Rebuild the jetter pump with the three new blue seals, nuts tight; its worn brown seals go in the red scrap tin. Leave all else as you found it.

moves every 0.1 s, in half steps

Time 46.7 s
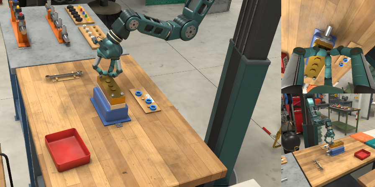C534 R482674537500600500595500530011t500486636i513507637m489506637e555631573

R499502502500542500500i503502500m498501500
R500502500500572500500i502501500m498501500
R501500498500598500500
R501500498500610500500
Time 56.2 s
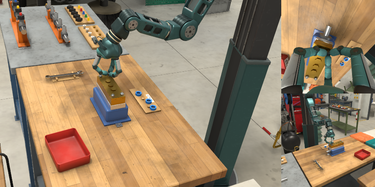C534 R482674537501600501596499529009t500487636i512507637m489506636e555631573

R497496500
R497492500
R499488502t500506496i491494493m508495494
R497484500t500506496i491494493m509495493
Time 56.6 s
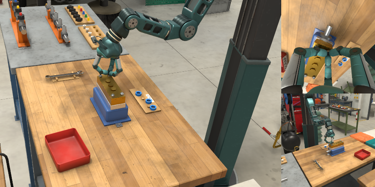C534 R482673538501600500595499532008t500488636i511506636m489506637e555631573

R498480499i491494493m510494492
R500484500t500505497i493496495
hold
Rt500501503i499499503m502499503
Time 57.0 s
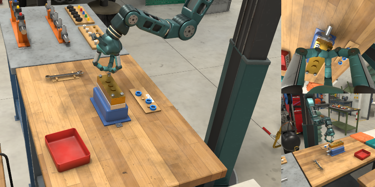C534 R482669538500600500595500532000t500492634i506504633m493504634e554630573

Rt500502503
Rt500503502i498499502m503499502
Rt500502500i499499500m501499500
Rt500499499i501500499m499500498
Rt500494499i505503499m496503498
